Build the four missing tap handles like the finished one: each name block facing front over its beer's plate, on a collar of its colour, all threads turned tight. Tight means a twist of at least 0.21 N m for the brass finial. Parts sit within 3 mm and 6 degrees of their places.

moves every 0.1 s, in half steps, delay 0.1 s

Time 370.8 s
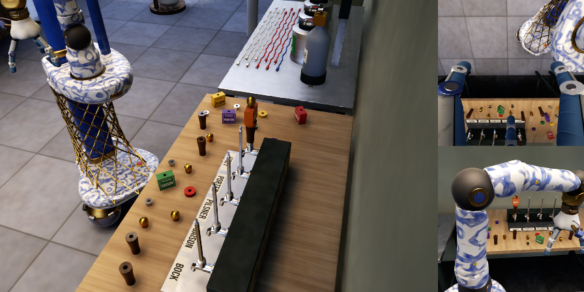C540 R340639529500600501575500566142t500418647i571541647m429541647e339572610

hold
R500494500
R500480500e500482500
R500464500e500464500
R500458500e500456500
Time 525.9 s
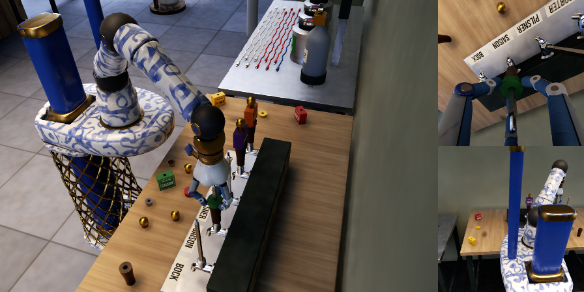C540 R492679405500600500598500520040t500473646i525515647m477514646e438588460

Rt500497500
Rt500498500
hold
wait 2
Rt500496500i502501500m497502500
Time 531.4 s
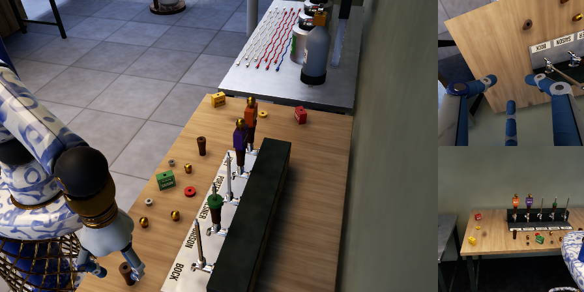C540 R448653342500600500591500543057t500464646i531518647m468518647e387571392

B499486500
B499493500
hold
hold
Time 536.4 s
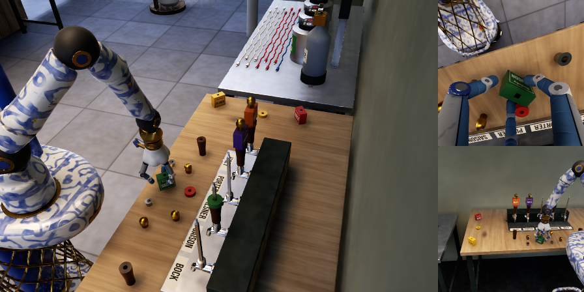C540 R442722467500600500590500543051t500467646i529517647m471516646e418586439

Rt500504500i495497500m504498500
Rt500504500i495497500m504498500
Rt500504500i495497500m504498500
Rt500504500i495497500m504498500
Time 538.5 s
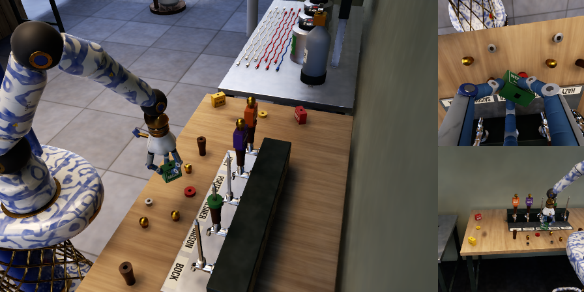C540 R453696452500600500581500559030t500478646i520510646m478511647e407575418

R546426440498476499500
R546426440498478499500
R543424441500478500500m513496495
R543426441500478500500
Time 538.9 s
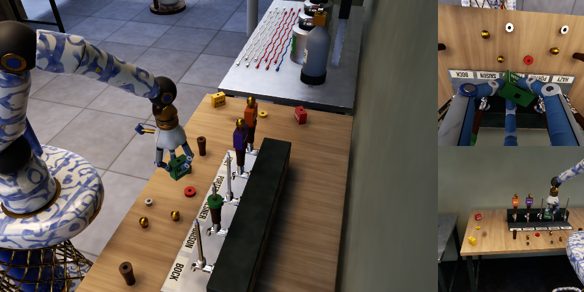C540 R463679439500600500569499572030t500478646i520510646m478511647e401572410

R546426440498478499500
R546426440497478501500
R544426439499478502500
R547432438500478500500
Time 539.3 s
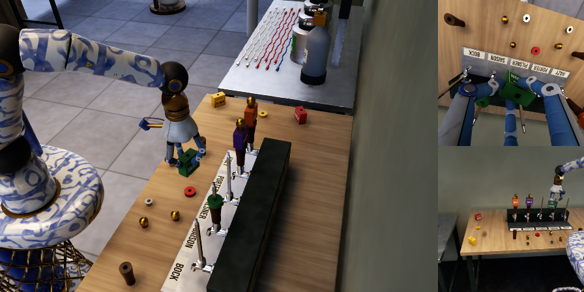C540 R473662426500600500556500583029t500478646i520510646m479512647e399571405

R549436434498476499500
R553446430498476499500
R553460430498478499500
R545476442498484499500
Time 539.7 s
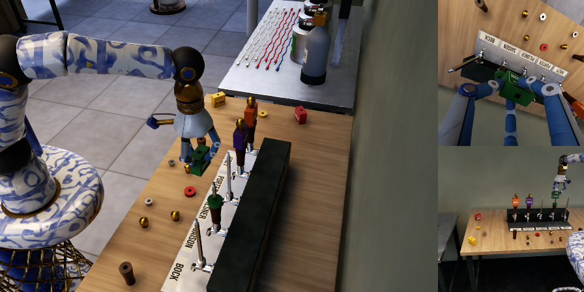C540 R484648411500600501540500592029t500478646i520510646m479512647e404575400

R533488458498490499500
R516496479498494499500
Rt500506498i487496495
R500500500
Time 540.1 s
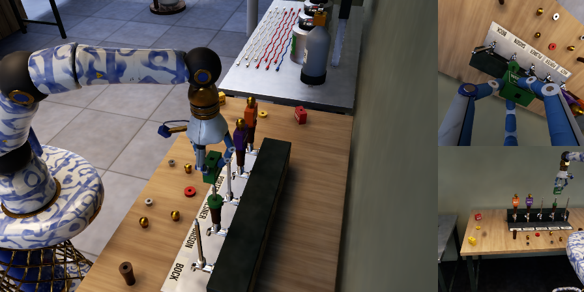C540 R491644402500600500531500595029t500478646i520510646m479512647e410580396

hold
hold
R499514502501496498500
R500530504501494498500
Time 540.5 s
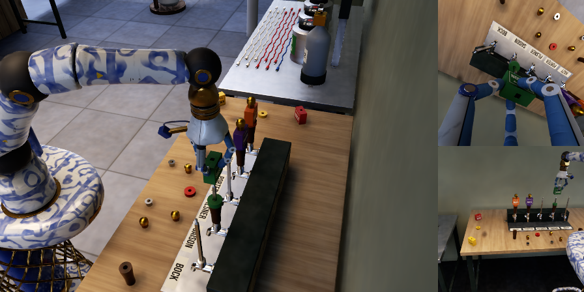C540 R491645402500600500530500595029t500478646i520510647m479512647e410580396

R498532504500496500500
R499530502
R500528500
R501528498e503508488
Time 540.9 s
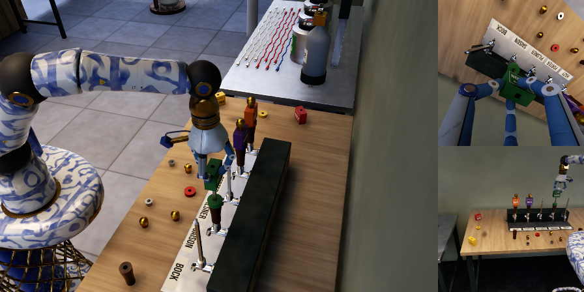C540 R491653402500600500528500596029t500478646i520510647m479512647e410581395

R501532498
R500536500
R500540500t500504498i488497495m512496495
R501540498t500502499i490498496m510497496
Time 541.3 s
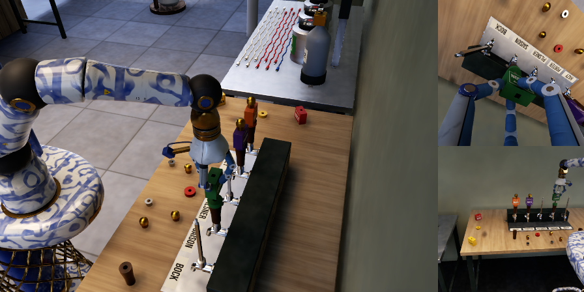C540 R491660402500600500528500596029t500478646i520510647m479512647e411582393

R500532500
R500522500i492498497m507498497
R500512500t500501499i497499499m503499499
Rt500500499i501500500m499500500
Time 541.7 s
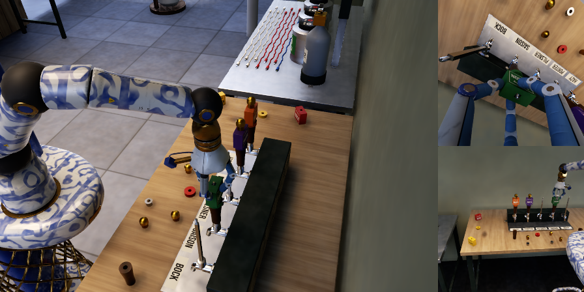C540 R491667402500600500528500596030t500478646i520511646m478512647e412584393

Rt500499500i501501500m499501500
Rt500498500i501501500m498501500
Rt500498500i502502500m498502500
Rt500495500i505504500m496503500
Rt500495501m497502500
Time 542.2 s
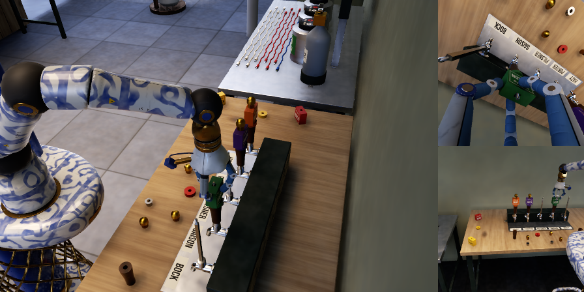C540 R491667402500600500528500596035t500475646i522511647m476513647e412584392

hold
Rt500497501
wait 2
Rt500497500i502502500m498502500
Rt500497500
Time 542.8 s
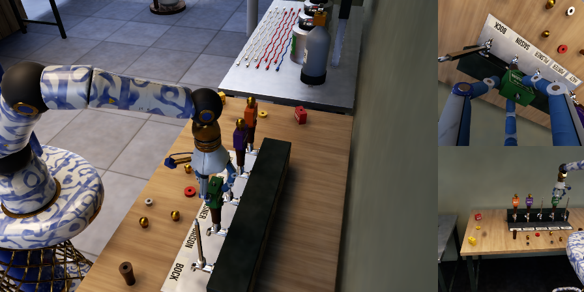C540 R491667402500600500528500596045t500470647i527515647m473515647e412584392

Rm498502500
hold
R500488500
R499468502
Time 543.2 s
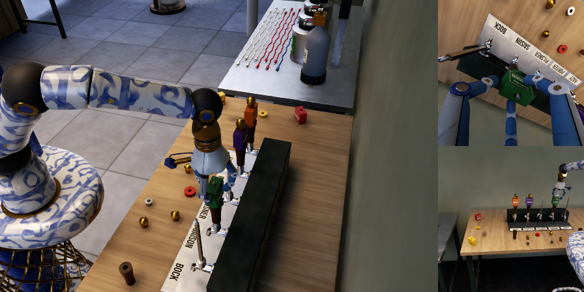C540 R491666402500600500528500596050t500467647i529517647m471517647e412584392

R486450511
R467444529500498500500
R447460546
R433492559
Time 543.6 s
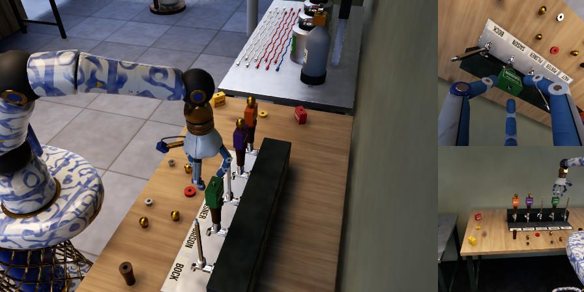C540 R486656406501600500527500596051t500467647i529517647m471517647e407579395

R435530558
R452566546502498501500
R464586534t500501500m501499500
R468592529
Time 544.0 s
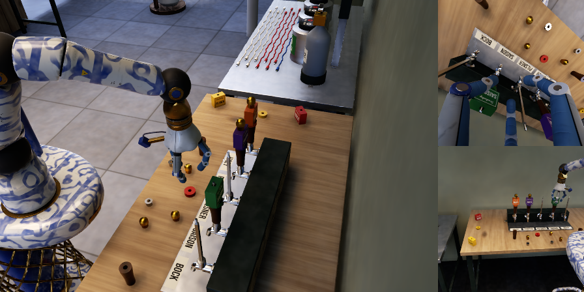C540 R474665418501600500526500596051t500467647i529517647m471517647e399573400

R467592529i499499500
R467592529500498500500
R469592528t500501500
R468592529
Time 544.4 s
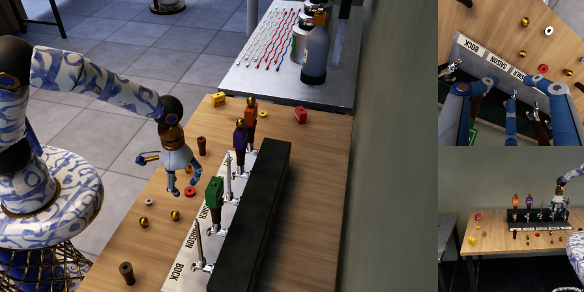C540 R466686424501600500525500597049t500468647i528516647m472516647e403575401

R468590529500498500500i499500500m501500500e542528504
R469590528
R474576523
R480556519
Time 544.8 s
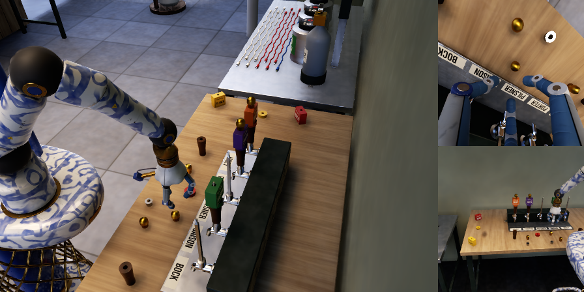C540 R459707430500600500524500597047t500469647i527516647m473516647e413581402

R488532512
R494512504
hold
hold
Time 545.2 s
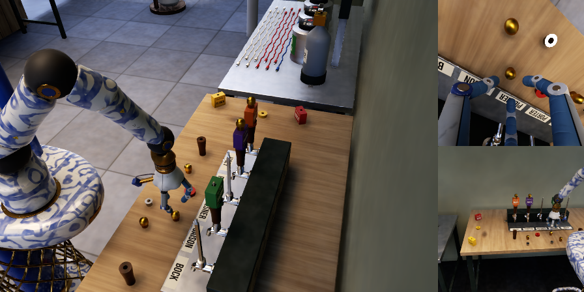C540 R457713432500600500525500597047t500469647i527516647m473516647e417584405

hold
R500500500
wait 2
R498520499t500503500i497498500m503498500
R497542496t500503499i496498499m504497499
R499552497499500502500t500507498i492495497m508495497
